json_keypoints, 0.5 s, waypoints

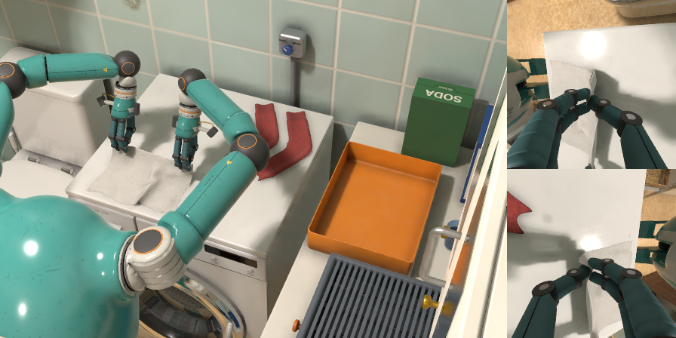R 494 -79 907, -39 0 -92, -92 1 39, 0, tips 0 -10 144, 12 3 145, -12 3 145. L 496 112 913, -39 0 -92, 92 -1 -39, 0, tips 0 3 146, 12 -9 146, -12 -8 146. Base. Camera -564 -744 2181, 63 28 -72, 37 -93 -3
{"right": {"points": [541.5, -79.3, 1017.2, 503.7, -79.3, 902.9, 485.3, -79.2, 910.7], "thumb": [0.0, -10.0, 144.2], "index": [11.5, 3.0, 145.2], "middle": [-11.5, 2.9, 145.5]}, "left": {"points": [542.7, 112.3, 1024.2, 505.7, 112.2, 909.6, 487.2, 112.5, 917.3], "thumb": [0.0, 3.4, 145.5], "index": [11.5, -9.1, 146.1], "middle": [-11.5, -7.9, 146.3]}, "base": [0.0, 0.0, 0.000]}

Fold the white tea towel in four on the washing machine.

{"right": {"points": [605.2, -79.6, 991.2, 558.6, -80.4, 880.1, 540.9, -80.2, 889.4], "thumb": [0.0, 18.0, 126.7], "index": [11.5, -18.3, 132.9], "middle": [-11.5, -18.7, 132.8]}, "left": {"points": [607.3, 112.3, 997.2, 561.0, 112.5, 886.0, 543.2, 112.8, 895.2], "thumb": [0.0, -26.9, 124.4], "index": [11.5, 14.5, 133.7], "middle": [-11.5, 16.0, 133.2]}, "base": [-0.1, 0.1, 0.000]}
